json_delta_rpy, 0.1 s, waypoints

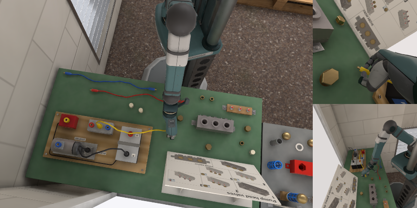R 218 483 18, 13 -2 -99, 16 99 0, 0, tips 18 35 106, 19 56 107, 7 44 68. Base. Camera 342 675 1174, -8 -28 -96, -97 26 1

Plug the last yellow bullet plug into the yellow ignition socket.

{"arm": {"position": {"x": 0.0, "y": 0.1, "z": 23.6}, "rotation": {"roll": -0.1, "pitch": -0.1, "yaw": -0.1}, "thumb": {"thumb_x": 3.0, "thumb_y": 18.2, "thumb_z": -11.4}, "index": {"index_x": 3.9, "index_y": -20.1, "index_z": -14.1}, "middle": {"middle_x": 0.0, "middle_y": 0.0, "middle_z": -3.9}}, "base": {"forward": -0.7, "left": 0.0, "turn_left": 0.0}}
